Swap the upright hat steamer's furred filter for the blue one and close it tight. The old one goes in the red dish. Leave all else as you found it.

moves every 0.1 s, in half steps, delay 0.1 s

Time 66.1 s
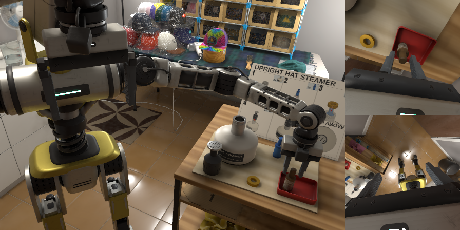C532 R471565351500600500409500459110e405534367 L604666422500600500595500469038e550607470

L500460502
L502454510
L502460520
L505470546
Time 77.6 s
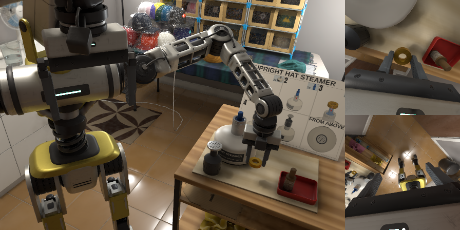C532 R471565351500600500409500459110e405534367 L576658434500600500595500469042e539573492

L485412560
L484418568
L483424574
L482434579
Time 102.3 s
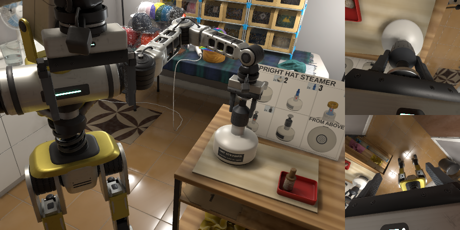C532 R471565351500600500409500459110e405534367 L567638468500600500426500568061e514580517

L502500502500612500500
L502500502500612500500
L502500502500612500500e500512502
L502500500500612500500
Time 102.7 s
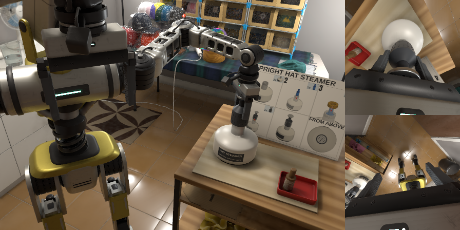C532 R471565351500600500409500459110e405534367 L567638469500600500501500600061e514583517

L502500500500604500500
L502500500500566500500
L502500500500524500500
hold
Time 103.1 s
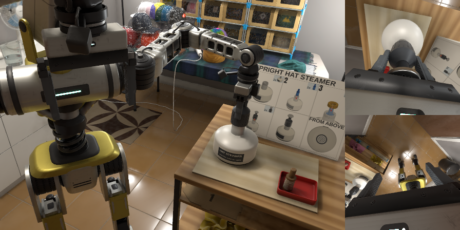C532 R471565351500600500409500459110e405534367 L567638469500600500549500587061e514583517

hold
L502500500500500500512
hold
hold
hold
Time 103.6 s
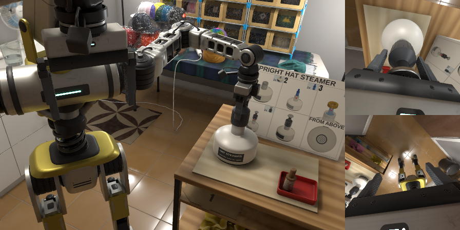C532 R471565351500600500409500459110e405534367 L567639469500600500549500587073e514583517

L500500500500476500500
L500500500500432500500e500498500
L500500500500402500500
L498500500500394500500
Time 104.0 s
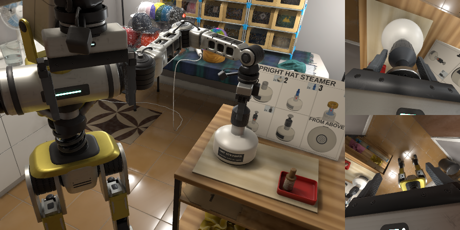C532 R471565351500600500409500459110e405534367 L567638469500600500519500598073e514583517

L498500500500392500500e498496500
L500500500498392500500
L502500500500392500500
L500500500500392500500
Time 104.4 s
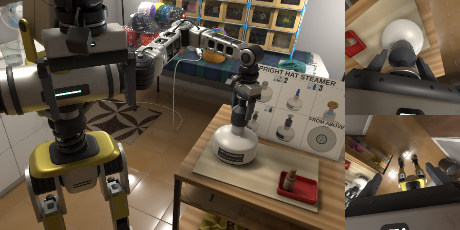C532 R471565351500600500409500459110e405534367 L567639469500600500442500582073e514581517

L500500500500394500500e498494500
L500500500500394500500
L500500500500392500500
L500500500500392500500
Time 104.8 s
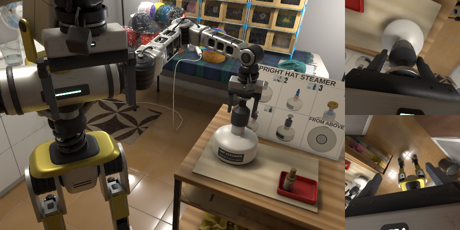C532 R471565351500600500409500459110e405534367 L567638469500600500403500526073e514579517

L500500500500392500500e500490498
L500500500500392500500
L500500500500392500500
L500500500500392500500
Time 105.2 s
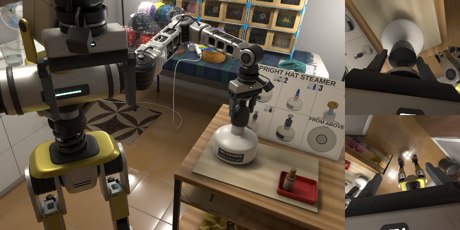C532 R471565351500600500409500459110e405534367 L567639469500600500420500440073e514575516

L500500500498394500500e500492498
L500500500498394500500
L500500500500392500500
L500500500500392500500
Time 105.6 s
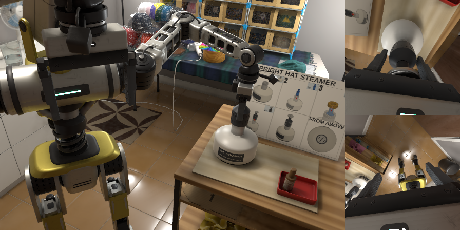C532 R471565351500600500409500459110e405534367 L567639469500600500488500401073e514572515

L498500498500392500500e499488496
L500500500500392500500
L500500500500416500500
L500498500500460500500
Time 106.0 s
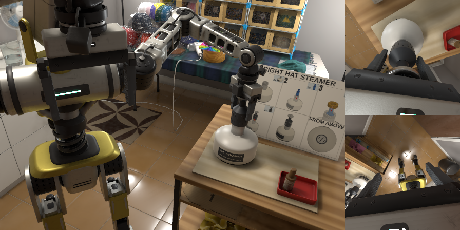C532 R471565351500600500409500459110e405534367 L567639469500600500555500416073e514570515

L500500500
hold
L500500500500500500460
L500500500500500500460
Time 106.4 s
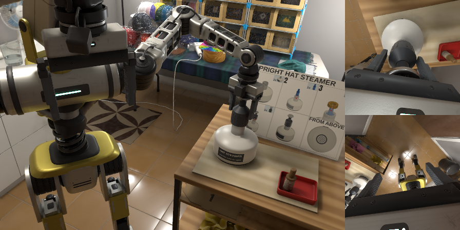C532 R471565351500600500409500459110e405534367 L567639469500600500569500427073e514569514

L500500500500500500460
L500500500500500500490
L500500500500524500490
L500500500500568500490
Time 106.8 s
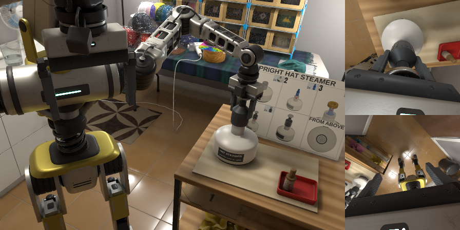C532 R471565351500600500409500459110e405534367 L567638469500600500569500428061e514569514

L500500500500598500500
L500500500500608500500e501520506
L500500500500610500500
L500500500500610500500
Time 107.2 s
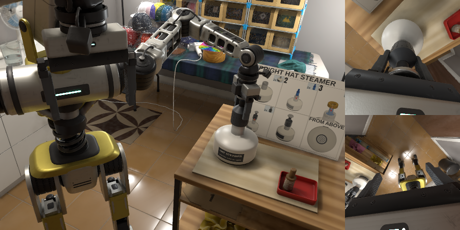C532 R471565351500600500409500459110e405534367 L567639469500600500513500401061e514572515

L500500500500608500500e499518506
L500500500500608500500
L500500500500610500500
L500500500500610500500
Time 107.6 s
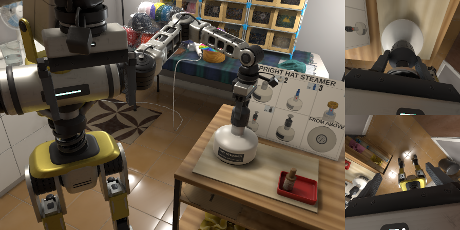C532 R471565351500600500409500459110e405534367 L567639469500600500437500422061e514576516

L500500500500608500500e501518504
L500500502500608500500
L500500502500610500500
L500500502500610500500
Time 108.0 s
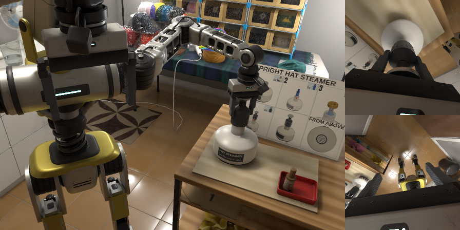C532 R471565351500600500409500459110e405534367 L567639468500600500400500503061e514579517

L500500502500610500500
L500500502500608500500e500514502
L500500502500608500500
L500500502500610500500
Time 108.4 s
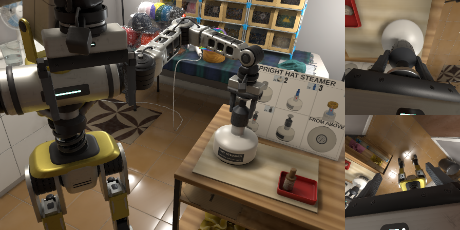C532 R471565351500600500409500459110e405535367 L567639469500600500433500574061e514581517

L502500500500604500500
L502500500500592500500e502514502
L502500500500576500500
L502500500500556500500
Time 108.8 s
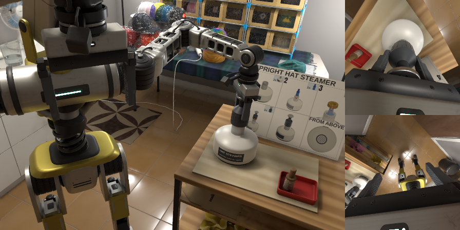C532 R471565351500600500409500459110e405534367 L567639469499600500499500600061e514583517

L502500500500536500500
hold
hold
L498500500500506498500
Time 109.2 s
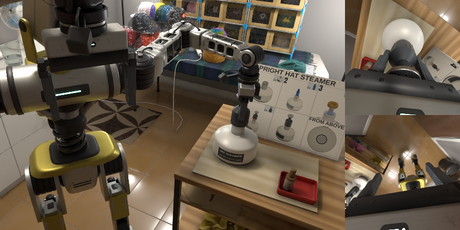C532 R471565351500600500409500459110e405534367 L568639469499600500519500598062e515583517

hold
hold
L498500500500504500526
hold
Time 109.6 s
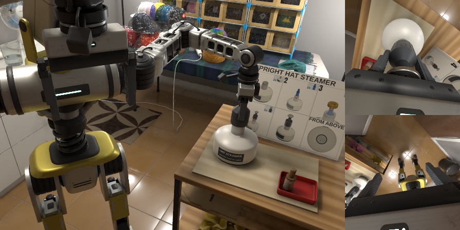C532 R471565351500600500409500459110e405534367 L568639469500600500519500598062e514583517

hold
hold
L502486500
L500464500
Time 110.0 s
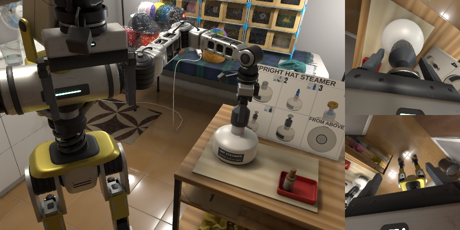C532 R471565351500600500409500459110e405534367 L567639469500600500521500598088e514583518

L500440500
L500424500
L500424500
L498434500
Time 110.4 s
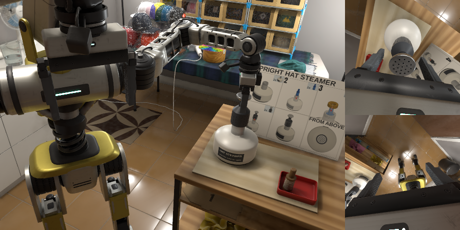C532 R471565351500600500409500459110e405534367 L567625469501600500521500598088e515580517

L483446497
L462456493e482474503
L446464492e469474510
L437470489
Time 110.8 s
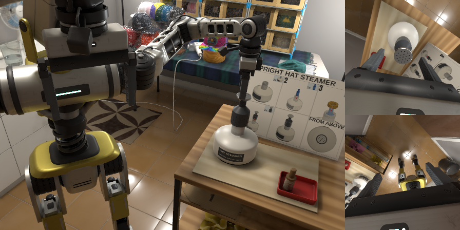C532 R471565351500600500409500459110e405534367 L564615468500600500521500598088e513577517

L443476490500500502500
L456484492
L471492495
L486496499
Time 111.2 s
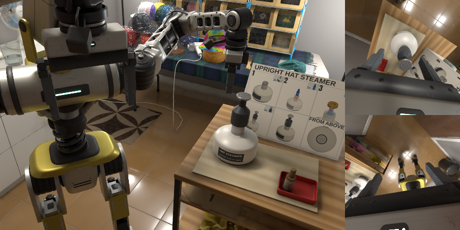C532 R471565351500600500409500459110e405534367 L551609466500600500521500598088e507575519

hold
hold
hold
hold
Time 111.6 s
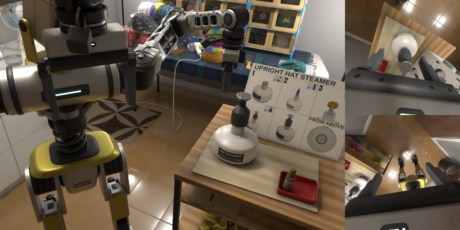C532 R471565351500600500409500459110e405534367 L550609466500600500521500598088e507575519

hold
hold
hold
hold
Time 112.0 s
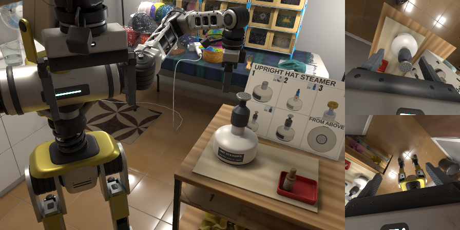C532 R471565351500600500409500459110e405534367 L550609466500600500521500598088e507575519

hold
hold
hold
hold
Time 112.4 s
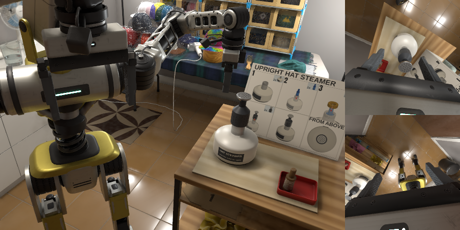C532 R471565351500600500409500459110e405534367 L550609466500600500521500598088e507575519

done
